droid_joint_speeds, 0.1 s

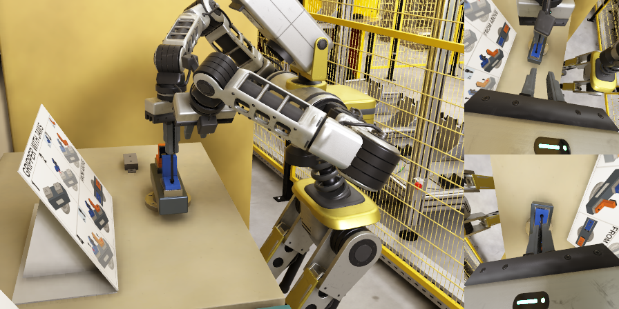R joints 136 -3 -120 81 -38 74 137, 398 61 186, 0 0 -100, 95 30 0, 4. L joints 115 71 -87 104 -40 84 -47, 377 210 272, 0 -70 -71, -100 0 0, 22. Torso joints 359. Base. Camera 607 1196 611, -28 -89 -36, -96 29 3

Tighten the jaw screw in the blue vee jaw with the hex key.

[-0.01, 0.01, 0.01, 0.01, -0.01, 0.00, -0.06, 1.00, 0.00, 0.00, 0.00, 0.00, 0.00, 0.00, 0.00, 0.80, 0.000, 0.000, 0.000, 0.00]
